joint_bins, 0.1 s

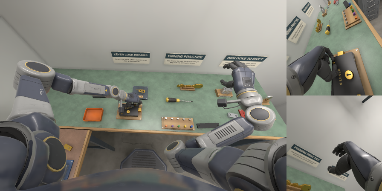R joints -38 17 89 123 50 -66 -53, 478 -357 355, 77 -4 -64, 64 -3 77, 50, tips 15 14 124, 21 79 126, 4 79 125, -12 80 122, -28 82 109. L joints 32 77 -136 79 -48 11 120, 449 84 34, -1 0 -100, -35 94 0, 5, tips 17 -33 106, 19 -62 107, 7 -44 68, -10 -41 61, -22 -41 55. Torso joints 773. Base. Head 3 58. Camera 101 5 740, 53 3 -85, 5 -100 0

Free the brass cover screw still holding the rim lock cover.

127 128 128 129 128 128 129 134 128 128 128 128 128 128 128 128 128 128 128 128 128 128 128 122 133 119 134 151 111 125 14 128 128 128 128 128 128 128 128 128 128 128 128 128 128 128 128 128 128 128 128 128
